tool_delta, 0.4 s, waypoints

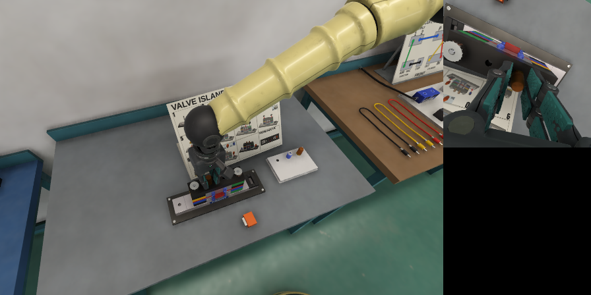R -30 541 272, -1 100 1, -88 0 -48, 25. Base. Camera 1544, 1 82 58, 100 -2 0

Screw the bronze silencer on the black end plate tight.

R500499501500500450475 B500500500
